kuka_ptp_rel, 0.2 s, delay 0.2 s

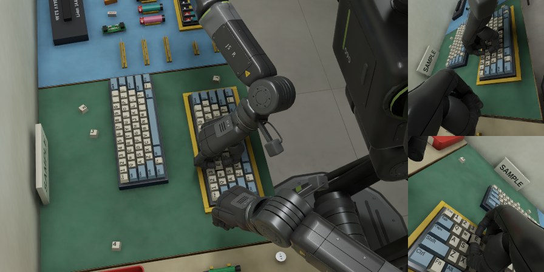R joints 97 5 -107 118 51 -90 117, 364 61 26, 0 0 -100, 100 2 0, 4, tips 17 32 107, 18 60 108, 6 44 72, -10 40 64, -21 40 58. L joints 85 80 -86 131 93 -52 -12, 350 225 74, 0 0 -100, -50 87 0, 0, tips 21 -44 80, 17 -48 124, 6 -44 74, -10 -40 66, -23 -39 60. Torso joints 265. Base. Camera 499 738 1115, -9 -57 -82, -99 17 -1

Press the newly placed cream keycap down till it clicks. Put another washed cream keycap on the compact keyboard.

R: PTP_REL {A1 0.15, A2 0.07, A3 0.20, A4 0.05, A5 0.20, A6 -0.06, A7 -0.13}
R: GRIP(8.9)
R: SET_thumb({thumb_x 0.0, thumb_y -1.0, thumb_z 0.0})
R: SET_index({index_x 0.0, index_y 1.0, index_z -0.1})
